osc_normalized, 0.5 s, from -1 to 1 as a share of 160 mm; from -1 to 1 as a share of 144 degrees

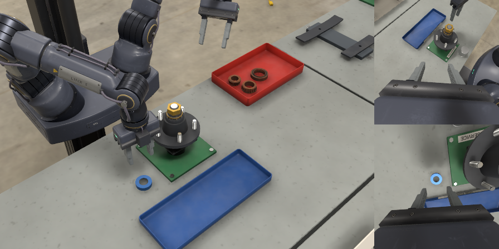R 503 -111 126, 1 0 -100, 12 99 0, 51. L 392 250 271, 34 -54 -77, -85 -53 0, 58. Base. Camera 1170 -499 994, -55 45 -70, 64 76 -1

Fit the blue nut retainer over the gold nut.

[0.001, -0.004, -0.432, -0.002, -0.001, 0.041, -0.10, 0.000, 0.000, 0.000, 0.000, 0.000, 0.000, -0.06, 0.000, 0.000, 0.000]
